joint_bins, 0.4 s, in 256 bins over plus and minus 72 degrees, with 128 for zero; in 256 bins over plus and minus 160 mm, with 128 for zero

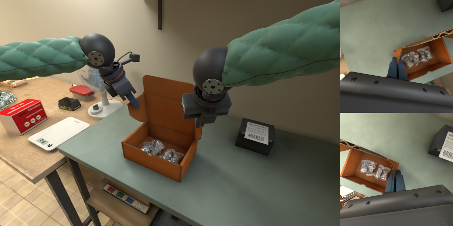R joints 88 29 -119 112 45 -54 69, 711 7 171, 41 19 -89, 55 -83 8, 2. L joints 30 51 -47 117 43 -72 19, 707 242 171, 41 -18 -89, -53 -85 -7, 2. Torso joints 900. Base. Camera 307 -101 452, 76 39 -52, 47 -88 3

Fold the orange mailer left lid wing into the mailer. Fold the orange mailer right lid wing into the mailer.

119 126 133 132 108 107 162 0 118 124 132 134 102 126 159 0 129 128 128 128
